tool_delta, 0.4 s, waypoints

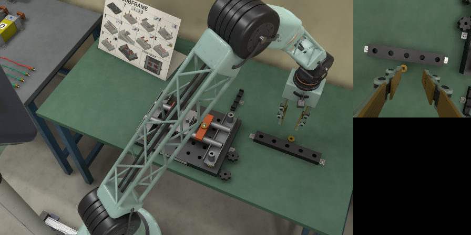R 392 1232 836, -3 100 -1, -90 -2 43, 52. Base. Camera 1368, -3 82 57, 100 4 0

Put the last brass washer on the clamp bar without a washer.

R487471555502498500500 B500500500
